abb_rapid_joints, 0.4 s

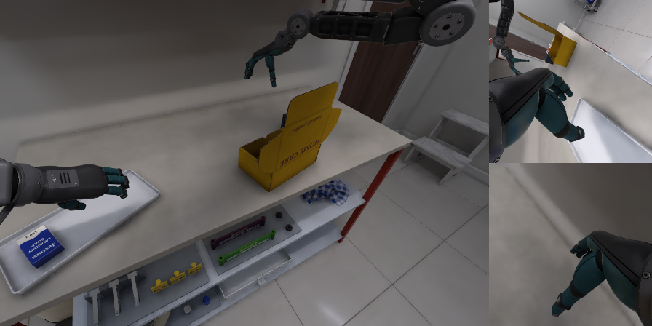R joints -56 15 10 143 10 -49 14, 256 -295 1055, 3 4 -100, 100 -8 2, 96, tips 15 -12 123, 21 106 124, 4 106 125, -13 107 122. L joints 51 76 -103 95 -37 45 19, 329 333 974, 35 -30 -88, 56 82 -6, 66, tips 15 -6 124, 21 -87 126, 4 -87 126, -12 -87 122. Torso joints 620. Base. Camera -74 460 1359, 33 -67 -66, -88 -48 5
T_ROB_R: MoveAbsJ [-56.4,15.2,10.1,142.9,10.5,-49.0,14.4], vmax, fine, tool0;
T_ROB_R: g_MoveTo 96.0;
T_ROB_R: Set_thumb [14.9,-12.0,123.1];
T_ROB_R: Set_index [21.1,105.6,124.2];
T_ROB_R: Set_middle [3.9,106.3,125.3];
T_ROB_R: Set_ring [-12.5,106.7,121.6];
T_ROB_L: MoveAbsJ [51.0,75.6,-103.0,94.7,-36.6,44.7,19.4], vmax, fine, tool0;
T_ROB_L: g_MoveTo 65.7;
T_ROB_L: Set_thumb [14.9,-6.4,124.4];
T_ROB_L: Set_index [21.4,-87.3,125.7];
T_ROB_L: Set_middle [3.7,-86.9,125.5];
T_ROB_L: Set_ring [-12.4,-87.0,121.8];
Set_torso [619.9];
Set_base [0.0,0.0,0.0];

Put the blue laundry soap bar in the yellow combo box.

T_ROB_L: MoveAbsJ [46.1,73.3,-98.0,78.0,-22.0,47.4,14.2], vmax, fine, tool0;
T_ROB_L: Set_thumb [15.0,-5.8,124.4];
T_ROB_L: Set_index [21.4,-87.4,125.7];
T_ROB_L: Set_middle [3.7,-86.8,125.5];
T_ROB_L: Set_ring [-12.4,-87.2,121.8];
Set_base [-0.1,-0.2,0.0];
